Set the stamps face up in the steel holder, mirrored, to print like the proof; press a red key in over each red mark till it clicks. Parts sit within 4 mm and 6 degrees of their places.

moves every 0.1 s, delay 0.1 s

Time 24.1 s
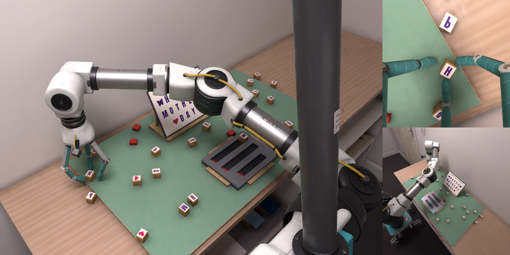C542 R422683409500600501404500528039t500474699i522513699m478513699e511617420

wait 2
Rt500501500i498499500m501499500
Rt500507500i493496500m506496500
Rt500511500i491495500m509494500
Ri496498500m508495500
Ri500501500m499501500
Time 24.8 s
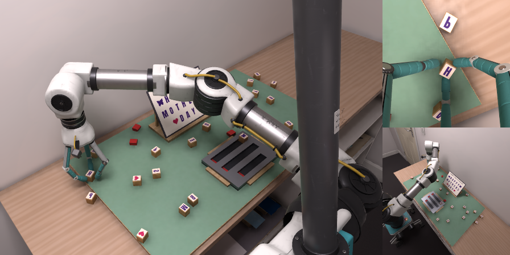C542 R422683409500600501404500528025t500483699i517509700m483509700e511617420

Rt500500499i495498499m504499499
Rt500503499i489495497m509496497
Rt500508497i485492494m515493495
Ri485493495m515493495
hold
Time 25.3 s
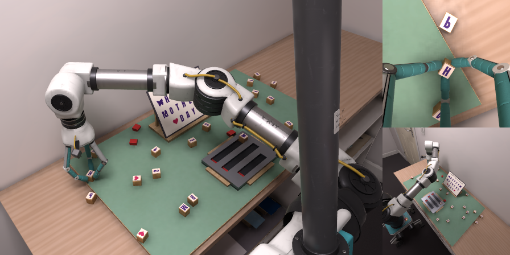C542 R422683409500600501404500528020t500487698i515507699m483507699e511617420

R501498499i485494495m515494495
R501496499
R500493499
R500488499
R501482499
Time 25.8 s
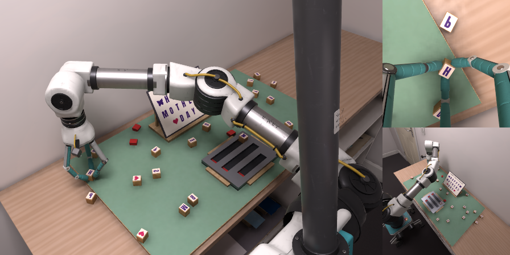C542 R422682409500600501404500528019t500487698i515507699m483507699e511617420

R509476501500504500500e506487501
R521471505500511500500
R541473512500521500500
R559479518500531500500
R573487522500538500500
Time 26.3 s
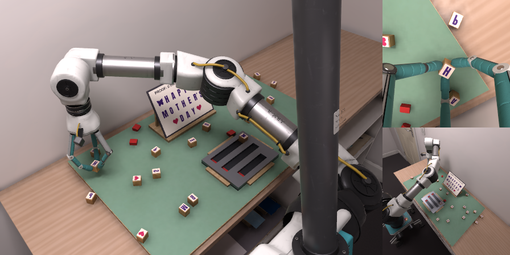C542 R429673411500600501409500541019t500487698i515507699m483507699e516611422

R580493524500543500500e573487548
R583497524499545500500e575488543
R584499525499545499500
R584499525499545499500i485495495m516495495
R584499525499545499500
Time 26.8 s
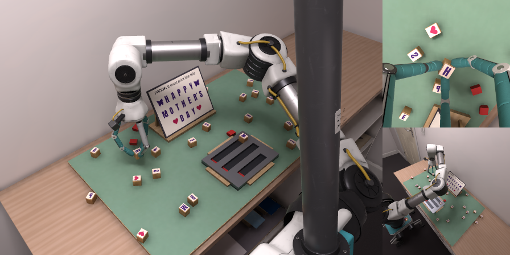C542 R460671421499600501445499583019t500487698i515507699m483507699e544605440

R584499524499546499500
R584499524499546499500e585501516
R584499525500546499500e585505511
R584499525500545499500e585509506
R584499525500545499500e585513501
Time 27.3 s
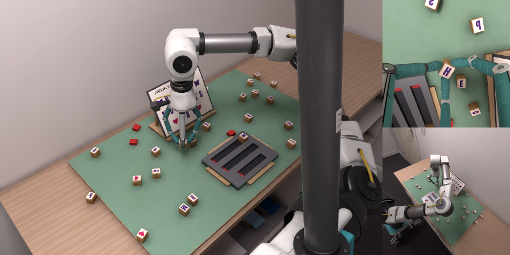C542 R493671431500600500503500600019t500487697i515507699m484508699e577604449

R583500525500545499500
R582502524500544499500i484496495
R578505522500542499500
R565508518500535499500
R548509513500527499500
